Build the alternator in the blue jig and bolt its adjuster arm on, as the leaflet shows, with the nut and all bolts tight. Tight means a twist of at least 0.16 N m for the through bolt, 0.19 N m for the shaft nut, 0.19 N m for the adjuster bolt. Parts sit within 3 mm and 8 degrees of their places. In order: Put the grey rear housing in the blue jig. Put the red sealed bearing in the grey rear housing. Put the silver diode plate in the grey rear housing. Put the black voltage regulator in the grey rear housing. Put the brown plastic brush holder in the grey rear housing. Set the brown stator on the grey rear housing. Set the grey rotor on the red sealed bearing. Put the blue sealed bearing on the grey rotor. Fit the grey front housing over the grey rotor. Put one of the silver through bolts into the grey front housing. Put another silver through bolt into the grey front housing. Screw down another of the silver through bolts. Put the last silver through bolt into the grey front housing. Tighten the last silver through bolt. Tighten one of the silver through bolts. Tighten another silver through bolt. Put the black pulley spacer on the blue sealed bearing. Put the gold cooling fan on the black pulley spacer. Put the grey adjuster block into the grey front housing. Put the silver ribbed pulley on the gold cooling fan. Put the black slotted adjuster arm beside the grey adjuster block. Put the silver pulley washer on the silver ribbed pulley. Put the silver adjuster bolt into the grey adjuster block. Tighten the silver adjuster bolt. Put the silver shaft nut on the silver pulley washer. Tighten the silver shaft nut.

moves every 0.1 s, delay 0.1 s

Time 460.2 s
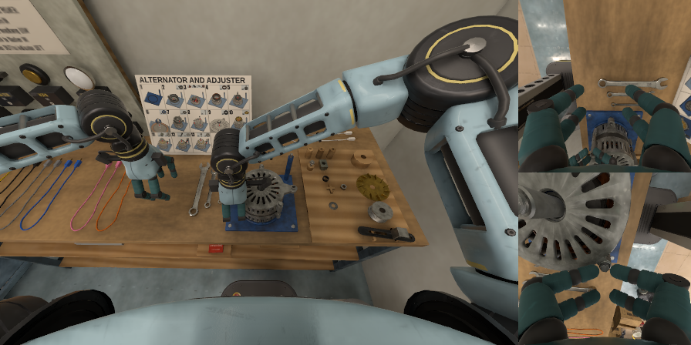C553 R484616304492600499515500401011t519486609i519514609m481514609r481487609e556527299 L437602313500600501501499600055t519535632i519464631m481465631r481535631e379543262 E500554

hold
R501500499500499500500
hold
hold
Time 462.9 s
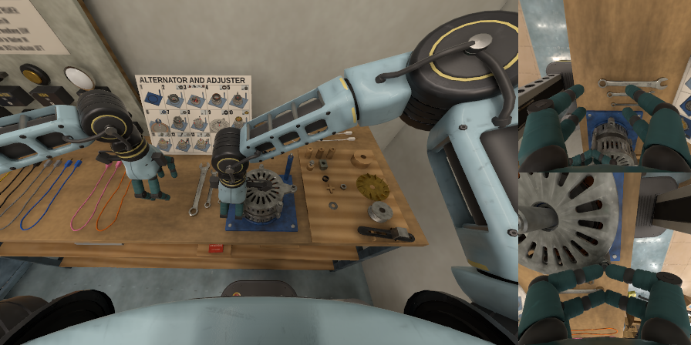C553 R484616305492600500494500400001t519491609i519509609m481506608r481495608e556525299 L437602313500600501501499600055t519535632i519464631m481465631r481535631e379543263 E500554

hold
R501501499t500509493i500486489m500489491r500511491
hold
Rt500505497i500492495m500494496r500506496
Rt500501500i500501500m500501500r500499500
Rt500498500i500502500m500502500r500498500
Rt500495500i500505500m500504500r500496500
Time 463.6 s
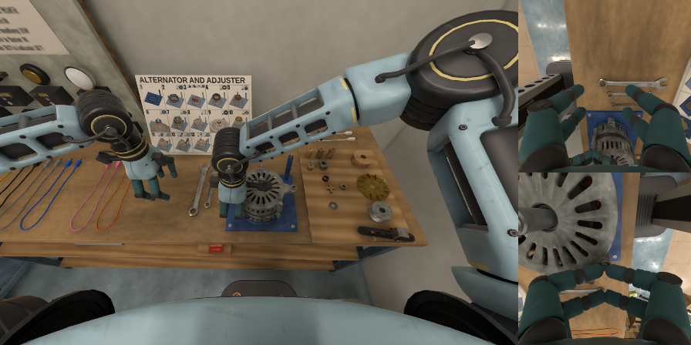C553 R484616305492600500493500400002t519491609i519509609m481506608r481494608e556525299 L437602313500600501501499600055t519535632i519464631m481465631r481535631e379543262 E500554

Rm500504499r500496499
hold
Rt500499500m500504500r500496500
Rm500503501
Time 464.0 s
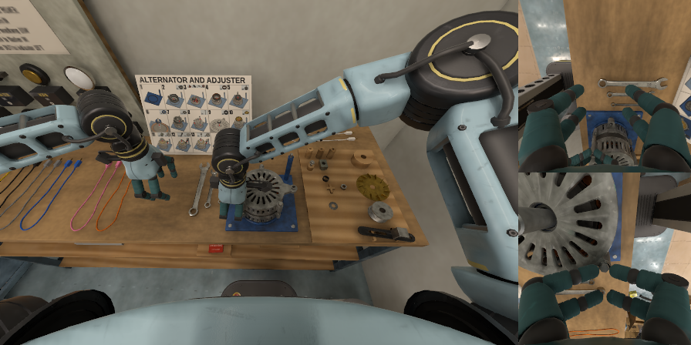C553 R484616305492600500493500400011t519486609i519513609m481510608r481490608e556525299 L437602313500600501501499600055t519535632i519464631m481465631r481535631e379543262 E500554

R501499500500504500500r500497501
R501499501500510500500
R501498503501522500500m500501501e495491496
R502499505501536500500
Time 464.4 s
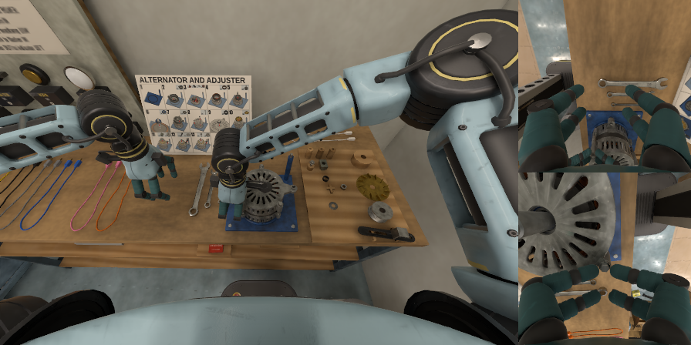C553 R484616305492600501487500401011t519486609i519514609m481513608r481487608e556525299 L437602313500600501501499600055t519535632i519464631m481465631r481535631e379543262 E500554

R503499505501541500500
R504500504500537500500
R503500502500526501500
hold
